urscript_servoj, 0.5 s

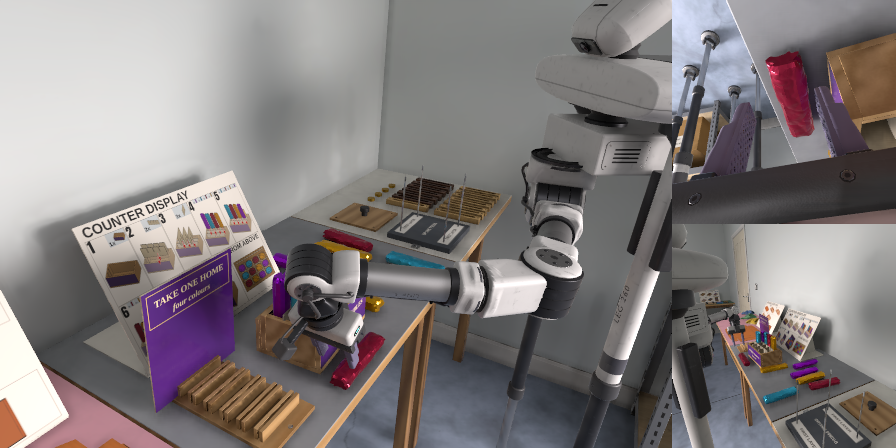R joints -65 89 84 69 72 108 -62, 729 247 91, -24 -33 -91, 81 -59 0, 51. Torso joints 587. Base. Camera 819 915 633, -11 -91 -40, -99 10 3
servoj([-1.1359, 1.5467, 1.4608, 1.2127, 1.2606, 1.8809, -1.0857])
rq_move(138)
set_torso([0.587])
set_base([0.000, 0.000, 0.0000])

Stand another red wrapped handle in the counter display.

servoj([-1.0899, 1.5538, 1.5878, 1.1132, 1.0925, 1.8841, -1.0356])
set_torso([0.580])
set_base([0.000, 0.000, -0.0001])
